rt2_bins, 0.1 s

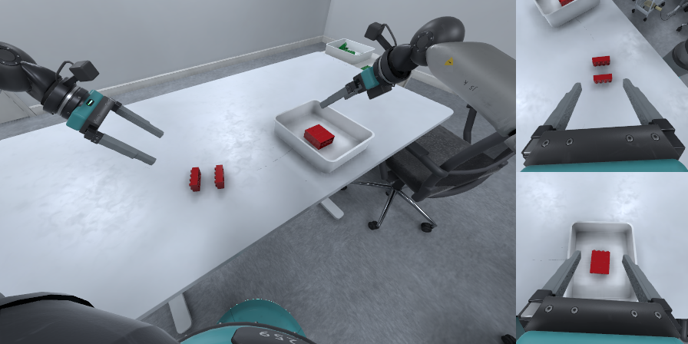R 619 -96 168, 47 44 -76, 68 -73 -1, 80. L 357 317 153, 20 -61 -77, -95 -32 0, 80. Camera 85 16 454, 62 13 -77, 21 -98 0

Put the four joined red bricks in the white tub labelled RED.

1 128 128 128 128 128 128 0 128 128 128 128 128 128 0
